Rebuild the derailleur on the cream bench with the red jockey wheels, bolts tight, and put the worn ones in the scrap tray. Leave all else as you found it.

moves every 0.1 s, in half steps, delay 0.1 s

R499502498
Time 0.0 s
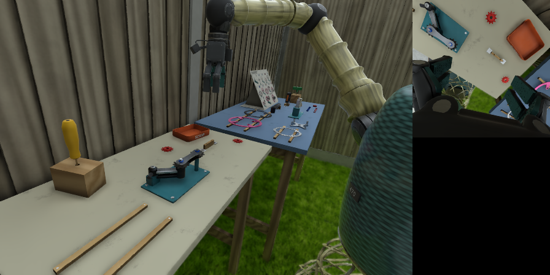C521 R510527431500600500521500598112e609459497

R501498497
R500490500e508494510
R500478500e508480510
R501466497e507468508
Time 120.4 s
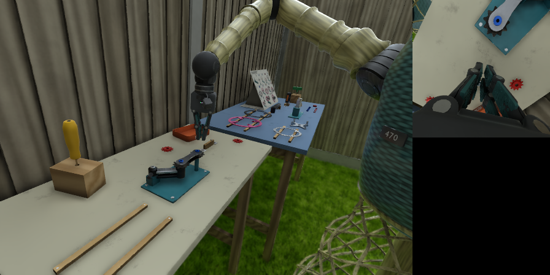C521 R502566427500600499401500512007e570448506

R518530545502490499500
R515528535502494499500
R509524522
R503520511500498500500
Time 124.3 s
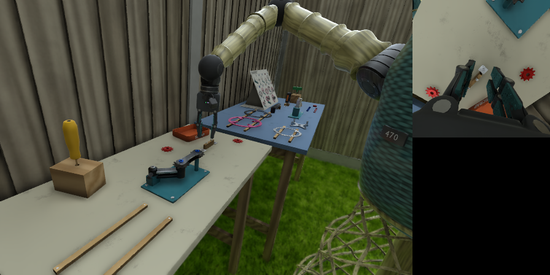C521 R505565436499600500401499514036e578451512

R472474402499524498500e432454427
R472482400500522500500e431460423
R472488400500522500500e434466422
R473492406498522501500e441472424
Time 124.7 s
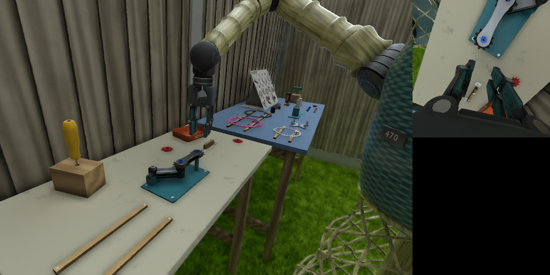C521 R499558414500600501405500532036e563440496

R475500418498522501500e450478432
R482510434498520501500e457488442
R485520450498516501500e465496454
R490526466498510501500e471502467
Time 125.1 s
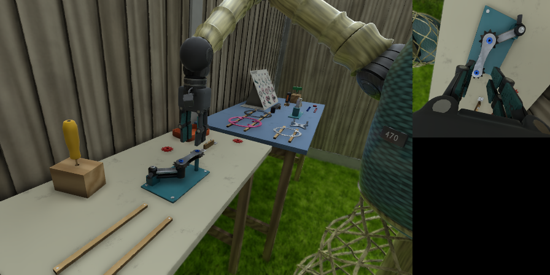C521 R495557396500600501412500547036e551435479

R497526482500506500500e480506481
R498520494500504500500
R499512498
hold
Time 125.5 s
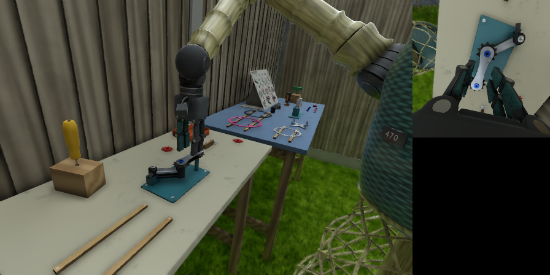C521 R493562391501600500415500552036e546436474

R500502500
hold
hold
hold
R500514500
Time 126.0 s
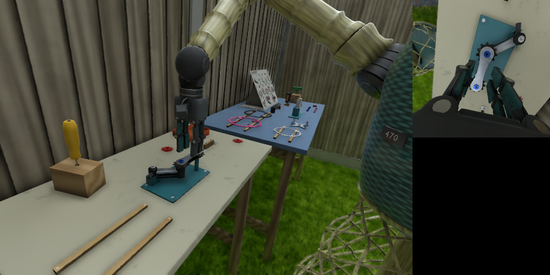C521 R493563391500600500415500552036e546436474

R500524500
R500526500
R502524499
R502514499
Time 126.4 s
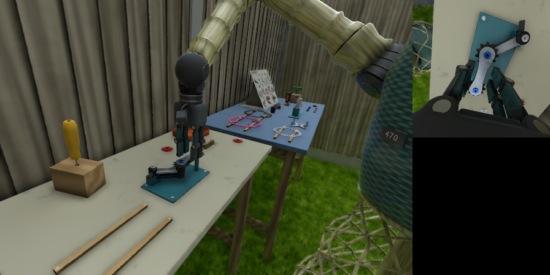C521 R493567392500600500415500552036e544438473

hold
hold
R499502498501500502476
hold
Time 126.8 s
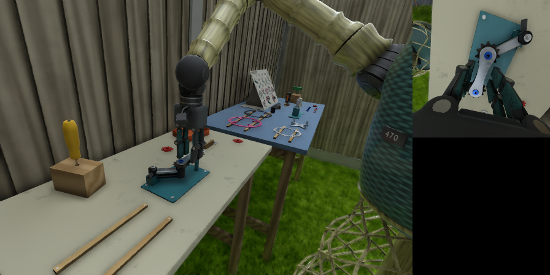C521 R493568392500600500415500552036e544438472

hold
hold
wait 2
R502500499
R500496500
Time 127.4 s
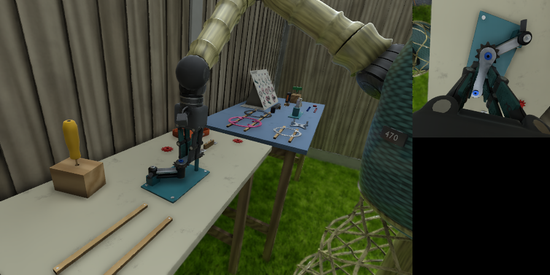C521 R493568391500600500415499552019e544438472

R500492500
R499488498
R497472490500492500500e509496510
R490456480499482498500
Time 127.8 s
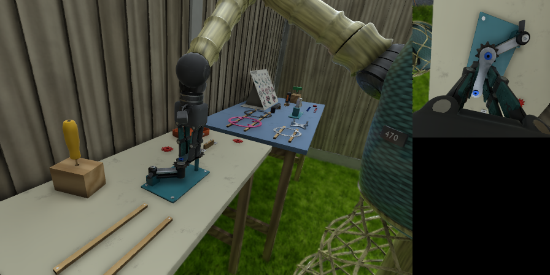C521 R493566391500600500415499552019e544437472

R481460464499474498500
R474474447500470500500
R471486438500468500500
R468492435500466500500e465516460
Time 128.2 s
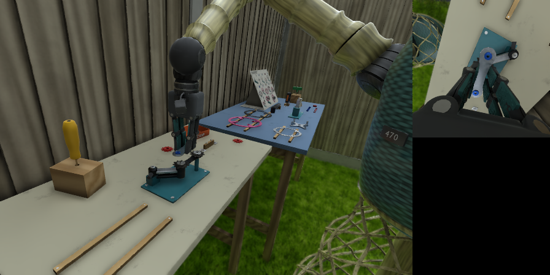C521 R489558384500600500407500536019e543436470

R463498427498464501500e459522454
R459502420498464501500e456522444
R457502415501464502500e456522438
R457502413501464502500e456526436
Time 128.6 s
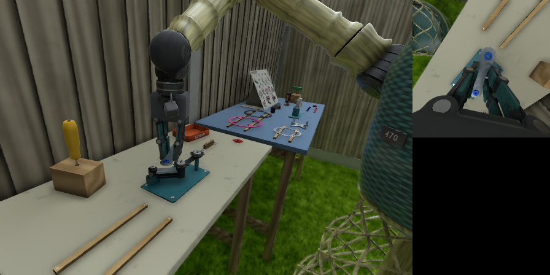C521 R481556368501600500400501510019e534440458

R456502415498464501500
R456504417498464501500
R459508420499464502500
R462514424499464502500e465536440
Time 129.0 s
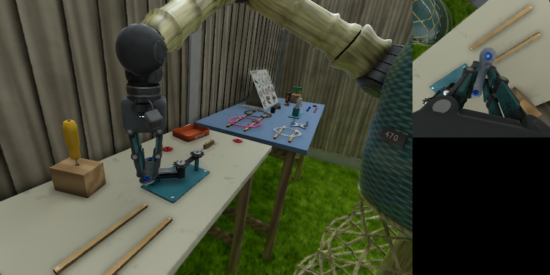C521 R472557349501600500402501482019e524447443

R467524433500464500500e468542449
R471534444498464501500e472544454
R476546455499464502500e474546462
R483554465501466502500
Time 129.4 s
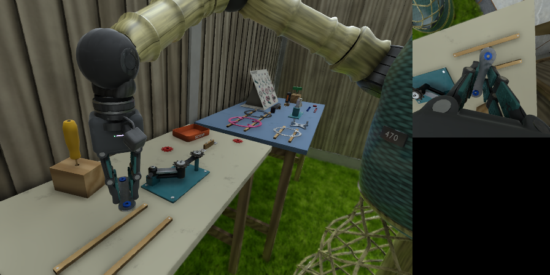C521 R464561334501600500411501455019e517456430

R489558476500470500500
R492556486498474501500
R496548495499480502500
R499536498501486502500e494522500
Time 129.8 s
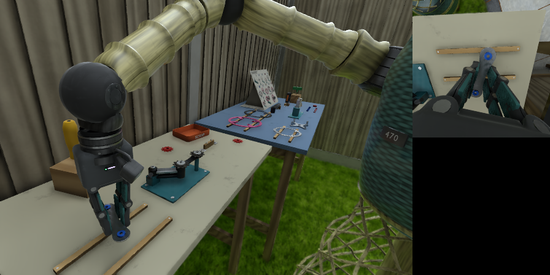C521 R461573328501600500424501435019e512466424

R501526498500490500500
R500518500500494500500
hold
hold
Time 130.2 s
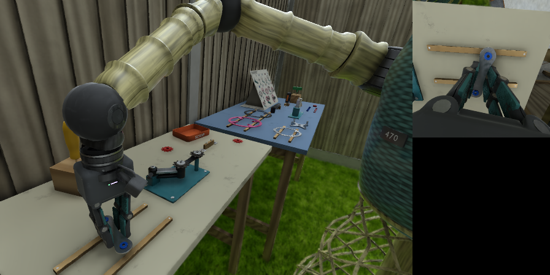C521 R461579327500600500430500429019e511470424

hold
hold
R503514497
R507522496
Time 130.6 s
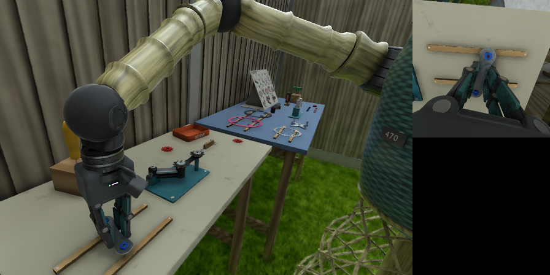C521 R461579327500600500430500429019e511470424

R505522496
R501514498
R502510499
R500510500
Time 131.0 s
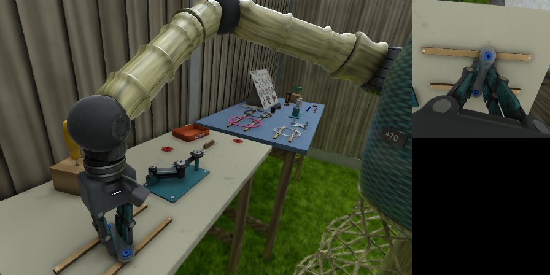C521 R462583327500600500430500429019e510471422

hold
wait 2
R502504499
hold
hold
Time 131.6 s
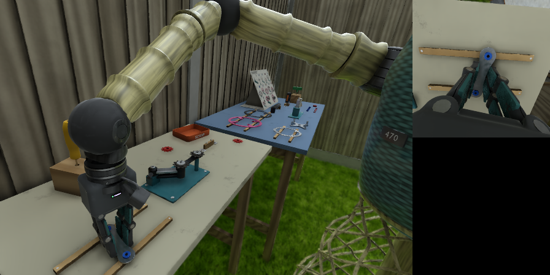C521 R462584327500600500430500429019e510472422

R500504500
hold
hold
R500504500500500500513
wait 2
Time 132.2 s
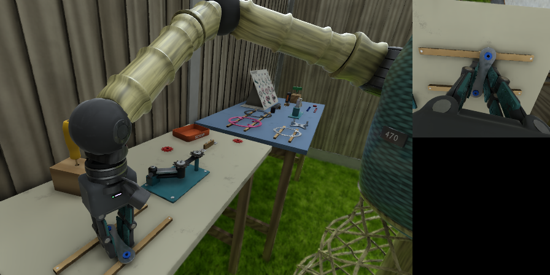C521 R462584327500600500430500429030e510472422

hold
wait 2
R500476500
R503450503501502502496e510470514
R513446523503510503500
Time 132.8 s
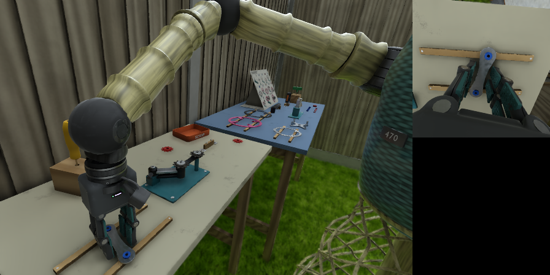C521 R462583327500600500430500429032e511471422

R523458543508518506500
R524466551511524509500
R526474551513528509500e524440511
R527478555515532508500e524446510
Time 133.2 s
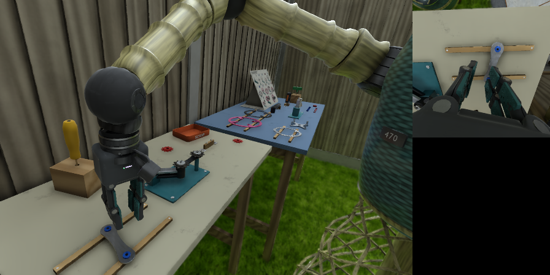C521 R466572335495600505422499438028e515459427

R529478562517532507500e526444511
R533476569517532507500e531442512
R536474571517532507500e531444514
R539474572518532505500
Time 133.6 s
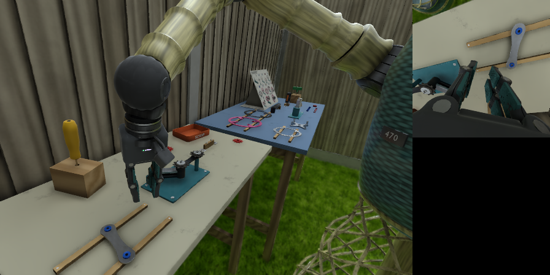C521 R472567348491598518409499459028e521447430

R539474574518532503500
R537474574518532503500e531456512
R537474574520532502500e529460512
R539474574519532501500e528462510
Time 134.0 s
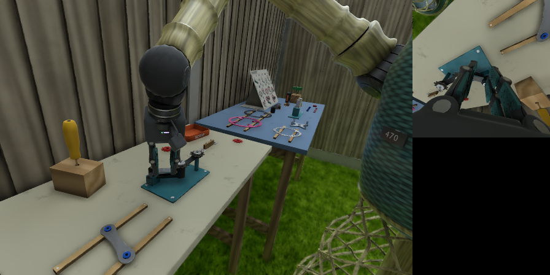C521 R481561365493595532402499482028e528436433

R538474572518532499500e526466511
R539476572520532498500e524470511
R536478571520532496500
R534486565519532494500
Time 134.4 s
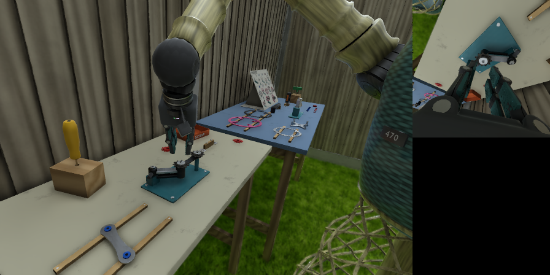C521 R489554381502589545400499506028e534428437

R530492558519532494500
R528500550517532495500e502498499
R524510545517532495500e495506497
R520524538517528493500e484516490
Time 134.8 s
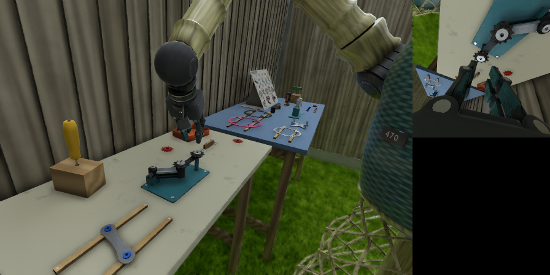C521 R496552395517582554405500530028e536425437

R517534528515526493500
R511536515511520495500
R506532506507516496500
R503526503505510496500
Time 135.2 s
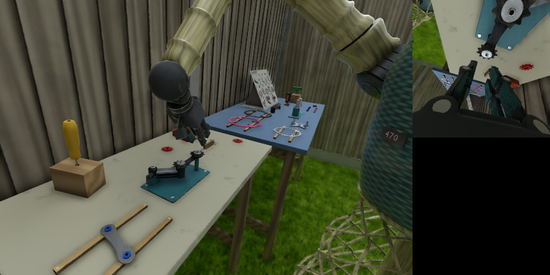C521 R499558401531575558412500548028e532430435

R501518502503506497500
hold
hold
hold
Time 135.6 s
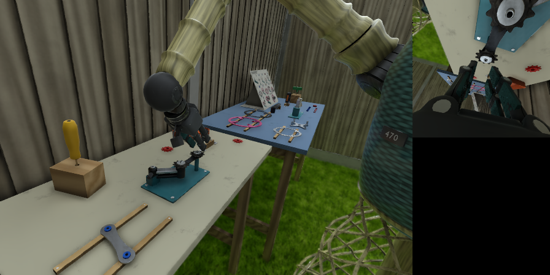C521 R499562402536573558415501553028e530433433

hold
R500512500
R501520502
R501520502e494512502
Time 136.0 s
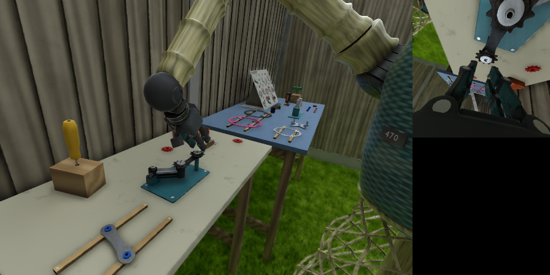C521 R499562402536573558415500552028e529433433

R500516500e495508504
Re498504501
hold
hold
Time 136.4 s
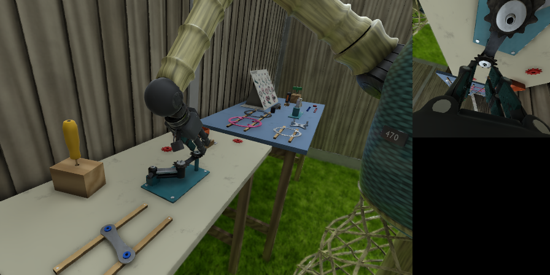C521 R500565402536573558415500552028e528435433

hold
R500506500
R500504500500500500494
hold
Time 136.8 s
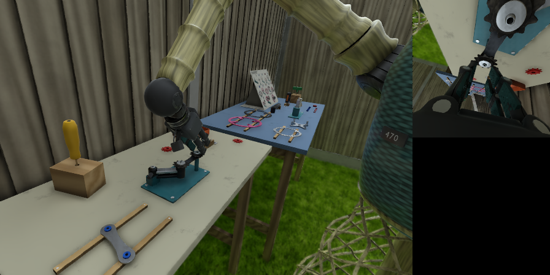C521 R500565402536573558415500552028e528435433

hold
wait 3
R502500499
R502498499
R500498500
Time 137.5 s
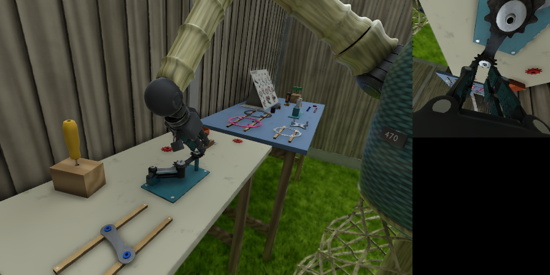C521 R500565402536573558415500552024e528435433

hold
hold
hold
R499492498
R499480496
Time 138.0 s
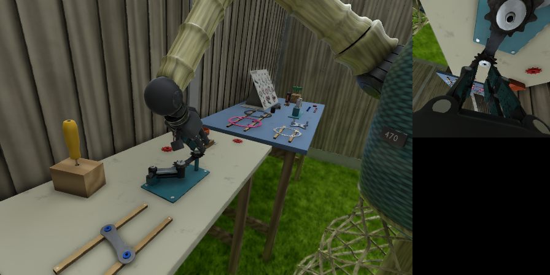C521 R499564402536573558415500552024e529435433

R492466486
R481458470e507484489
R465466446e495498468
R451480427e482512447
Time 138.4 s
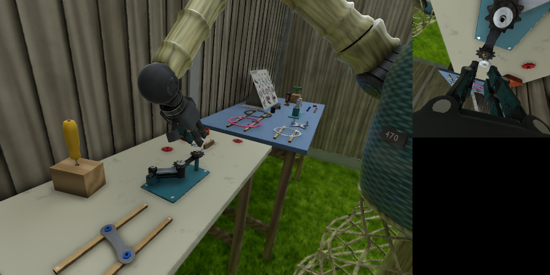C521 R496556397536573558415500552024e531431432

R443492417e474524435
R443500417e471530433
R446504418e473534431
R443508417e474538428
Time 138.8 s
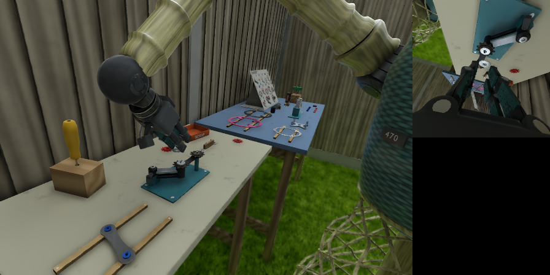C521 R484554379536573558415500552024e525436418

R444516419e473544431
R447526420e473552431
R452544431
R460560445
